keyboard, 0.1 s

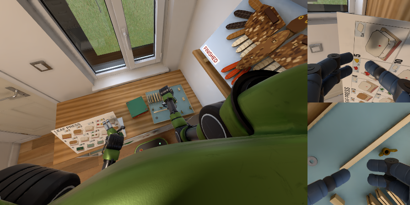R 138 896 382, -8 100 -4, -95 -6 30, 22, tips 0 -20 129, 12 19 130, -12 19 130. L -327 721 176, -60 37 71, 13 92 -37, 18, tips 0 18 146, 12 -17 146, -12 -17 147. Base. Head -20 64. Camera 1771, 0 90 43, 100 0 0

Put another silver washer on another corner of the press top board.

R> d22 f10 s7 e4 l1 x1 L> x1
